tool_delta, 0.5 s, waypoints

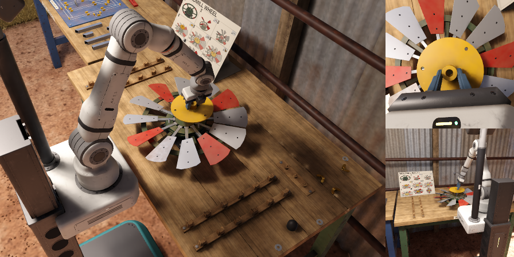R 24 1049 1114, -14 95 27, 88 0 47, 36. Base. Camera 1202, 2 73 68, 100 -2 0

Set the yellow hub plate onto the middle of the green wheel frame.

R503475516501500499465 B500500500
